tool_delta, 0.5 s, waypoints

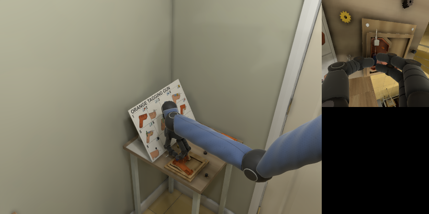R 81 1020 1060, 17 95 -27, 75 -30 -59, 3, tips 0 -14 159, 15 11 161, -15 11 161. Base. Camera 1056, 0 56 83, 100 1 0

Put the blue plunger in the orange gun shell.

R504497501500500500497t500502499i500498499m500498499
